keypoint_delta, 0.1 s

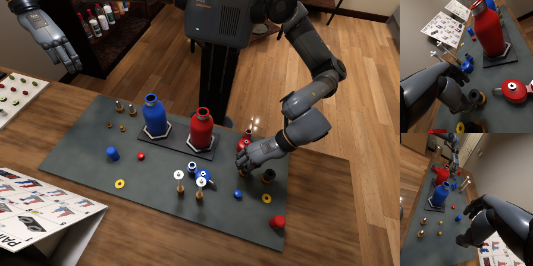R -373 393 508, 1 100 0, 68 -1 -73, 54, tips 17 11 124, 27 82 125, 6 82 125, -13 41 66. L 192 594 287, 0 100 1, 97 0 24, 50, tips 17 -13 124, 27 -80 125, 6 -80 125, -13 -41 67. Base. Camera 704, 3 83 55, 100 -4 0

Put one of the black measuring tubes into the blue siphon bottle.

R482501504495500504502501498t500500500i500501500r500500500 L498505500504500501495500498t500500500i500499500m500500500r500500499 B500500500
